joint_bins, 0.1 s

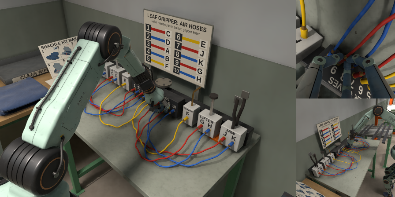R joints -20 42 89 -46 28 -39, 618 151 54, 43 -16 -89, -8 97 -22, 5, tips 0 -14 146, 5 7 144, -5 8 144. Torso joints 290. Base. Camera -113 -495 752, 59 60 -54, 72 -70 0

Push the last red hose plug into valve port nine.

128 130 124 132 130 126 54 128 128 128 128 128 128 128 128 128 128 128 128 128
